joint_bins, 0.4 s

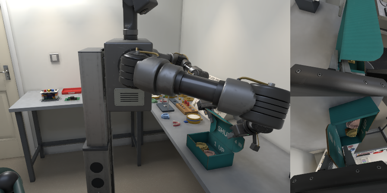R joints 83 37 -105 93 -38 24 50, 530 -111 155, -13 70 -71, -98 -18 0, 29. L joints 76 38 -99 111 -33 -7 73, 498 53 158, 13 -70 -71, -98 -18 0, 7. Torso joints 810. Base. Camera 75 -910 624, 5 95 -32, 100 -5 0

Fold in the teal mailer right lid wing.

145 141 129 132 114 141 127 66 128 128 128 128 128 128 128 0 128 128 128 128
